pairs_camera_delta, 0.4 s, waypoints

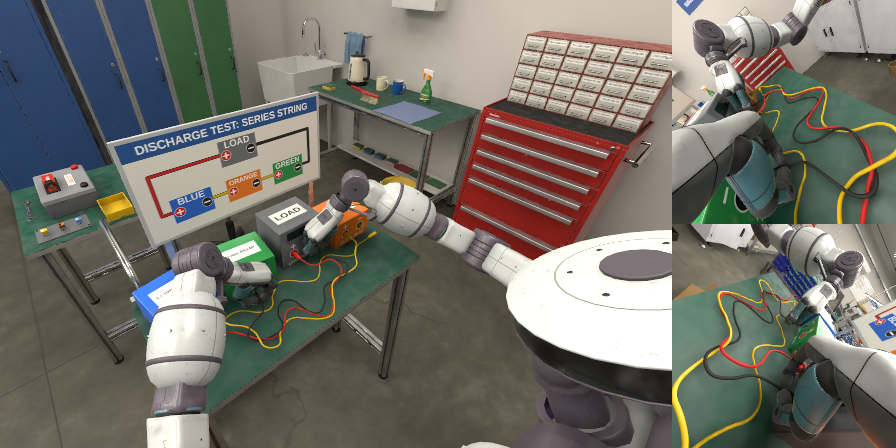R -66 79 1087, -21 60 77, -77 38 -51, 0, tips 27 45 133, 30 69 136, 9 56 78. L -221 214 951, -6 72 69, -78 40 -48, 0, tips 27 -44 134, 27 -70 136, 9 -56 78. Base. Camera 1571, 1 -79 -61

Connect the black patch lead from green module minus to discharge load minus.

R: position x=+1 y=+1 z=-1 rotation rx=+0.0 ry=-0.2 rz=-0.1 thumb thumb_x=+3 thumb_y=+17 thumb_z=-10 index index_x=+0 index_y=-17 index_z=-10 middle middle_x=+0 middle_y=+0 middle_z=+0 | L: position x=+3 y=+11 z=+9 rotation rx=-3.5 ry=+3.4 rz=-2.0 thumb thumb_x=+0 thumb_y=-2 thumb_z=-1 index index_x=+1 index_y=+2 index_z=-1 middle middle_x=+0 middle_y=+0 middle_z=+0 | base forward=+0 left=+0 turn_left=+0.0
